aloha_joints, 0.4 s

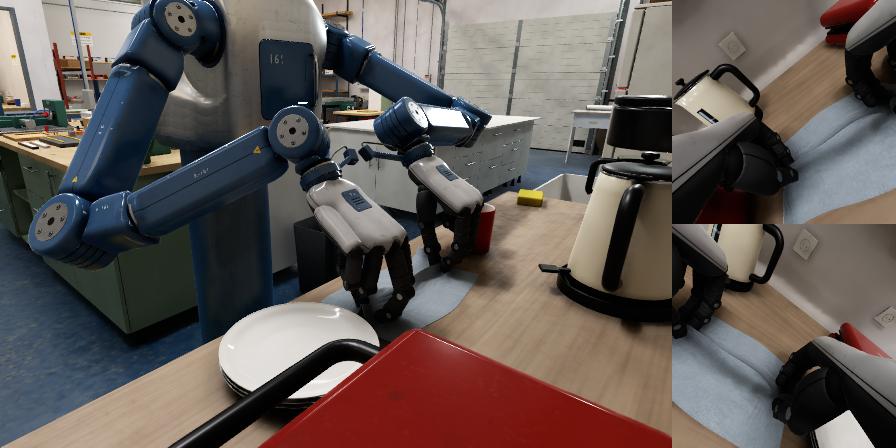R joints 15 38 -20 124 23 -87 36, 651 -281 19, 1 0 -100, 100 -2 1, 24, tips 22 51 174, 33 95 177, 8 98 176, -14 59 82, -31 58 74. L joints 61 21 -82 110 27 -91 82, 659 -63 21, 1 0 -100, -100 2 -1, 0, tips 29 -59 177, 33 -81 177, 11 -69 178, -14 -61 80, -31 -59 73. Torso joints 451. Camera 989 -747 344, -62 71 -32, 75 66 0
[1.073, 0.369, -1.437, 1.921, 0.464, -1.593, 1.435, 0.00, 0.029, -0.059, 0.177, 0.033, -0.081, 0.177, 0.011, -0.069, 0.178, -0.014, -0.061, 0.080, -0.031, -0.059, 0.073, 0.254, 0.659, -0.352, 2.159, 0.393, -1.510, 0.621, 0.18, 0.022, 0.051, 0.174, 0.033, 0.095, 0.177, 0.008, 0.098, 0.176, -0.014, 0.059, 0.082, -0.031, 0.058, 0.074, 0.451]

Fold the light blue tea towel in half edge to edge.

[1.067, 0.366, -1.447, 1.913, 0.452, -1.588, 1.439, 0.00, 0.026, -0.094, 0.162, 0.030, -0.068, 0.172, 0.007, -0.054, 0.170, -0.014, -0.061, 0.079, -0.030, -0.059, 0.073, 0.265, 0.660, -0.352, 2.163, 0.406, -1.532, 0.619, 0.24, 0.021, 0.042, 0.176, 0.033, 0.095, 0.178, 0.008, 0.098, 0.178, -0.014, 0.059, 0.085, -0.030, 0.057, 0.077, 0.450]
